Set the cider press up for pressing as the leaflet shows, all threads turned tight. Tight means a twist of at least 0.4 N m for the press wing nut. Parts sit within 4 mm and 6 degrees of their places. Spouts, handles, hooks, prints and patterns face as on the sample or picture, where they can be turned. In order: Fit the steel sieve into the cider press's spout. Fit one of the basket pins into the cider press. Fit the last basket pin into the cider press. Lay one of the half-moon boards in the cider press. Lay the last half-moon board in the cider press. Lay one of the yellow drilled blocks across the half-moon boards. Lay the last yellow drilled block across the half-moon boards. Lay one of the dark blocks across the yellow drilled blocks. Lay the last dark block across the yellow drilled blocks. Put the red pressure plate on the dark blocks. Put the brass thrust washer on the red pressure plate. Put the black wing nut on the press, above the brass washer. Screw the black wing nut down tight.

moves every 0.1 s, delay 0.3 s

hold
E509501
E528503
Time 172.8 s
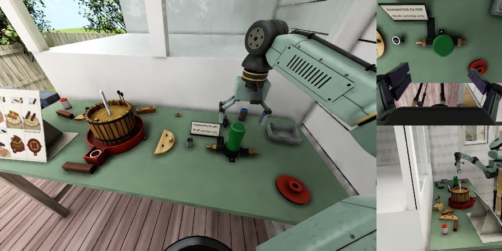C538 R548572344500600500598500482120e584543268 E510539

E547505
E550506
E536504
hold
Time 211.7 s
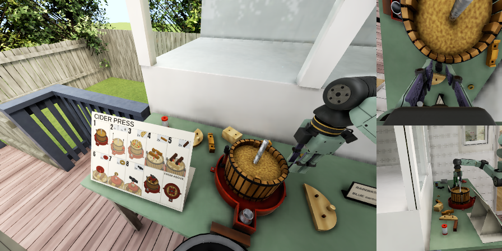C539 R591594315500600499512501599030e594554228 E522540

R543521479e498510480
R545525478501500500500e500517483
R544527478e500518484
R543530478e500519486
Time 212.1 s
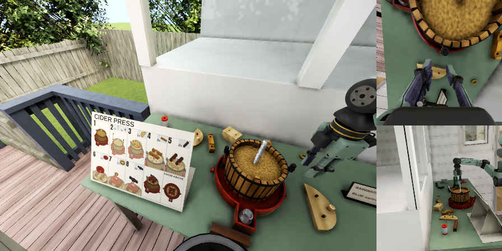C539 R602596310500600499512501599034e593555223 E522540

R539533480e500520488
R531533485e501519493
R522531490e501517495
R512524495e500513495
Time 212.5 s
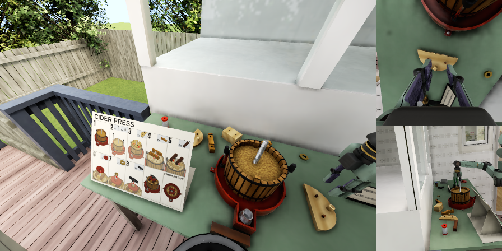C539 R620607301499600500512500599034e593563217 E522540

R505517498e500508497
R501509500
hold
hold
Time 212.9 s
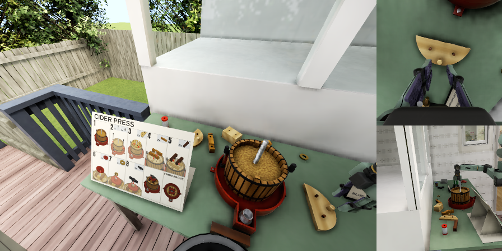C539 R630620296500600500512500599034e594570214 E522540

hold
R500505500
R499512501
R499518501501501500500
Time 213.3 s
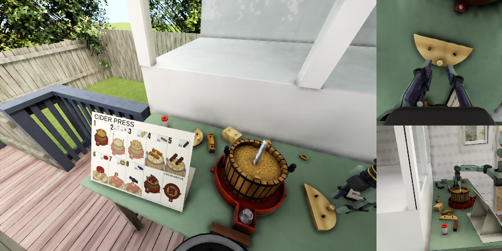C539 R630622296500600500512500599034e594571214 E522540

R500519501
R500516500
R500512500
R500506500e500499500
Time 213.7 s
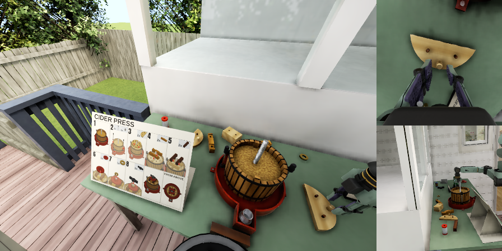C539 R630629296500600500513500599034e594575213 E522540

hold
hold
R500500500500500500473
hold
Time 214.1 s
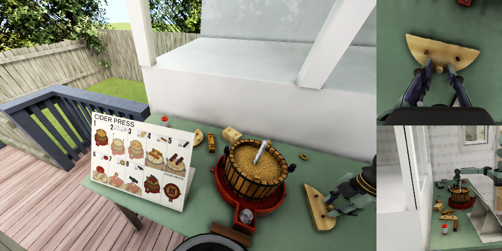C539 R630632296500600500513500599034e594576213 E522540

hold
hold
hold
hold
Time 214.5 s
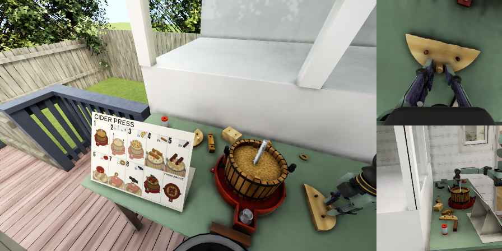C539 R630632296500600500513500599019e594576213 E522540

hold
hold
hold
hold
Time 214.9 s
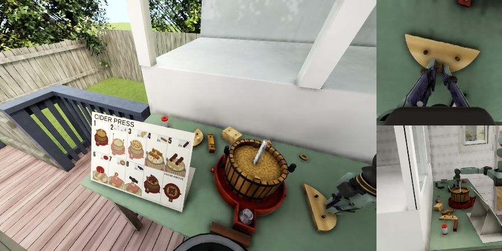C539 R630632296500600500513500599014e594576213 E522540

R500495500
R500488500
R500478500
R499468501
R496457502e499477505
R493450504500501500500e498472506
